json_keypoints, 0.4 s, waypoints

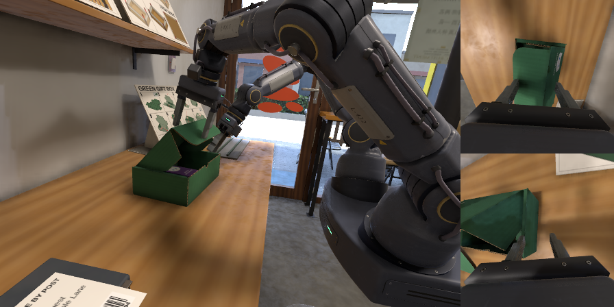R 541 -154 901, 45 29 -84, 2 -95 -31, 51. L 562 25 1002, 25 -3 -97, 96 -11 25, 75. Base. Camera 355 634 1125, 15 -95 -28, -98 -18 9
{"right": {"points": [487.2, -189.1, 1002.6, 540.5, -120.6, 912.4, 541.9, -188.0, 890.0]}, "left": {"points": [531.9, 28.7, 1118.0, 607.8, 19.4, 1014.0, 516.2, 30.2, 989.9]}, "base": [0.0, 0.0, 0.000]}

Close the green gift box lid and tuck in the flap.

{"right": {"points": [487.5, -186.8, 992.3, 539.2, -121.7, 898.9, 540.2, -189.0, 878.9]}, "left": {"points": [546.8, 27.0, 1084.6, 622.8, 17.7, 980.7, 531.3, 28.7, 956.5]}, "base": [0.0, 0.1, 0.000]}
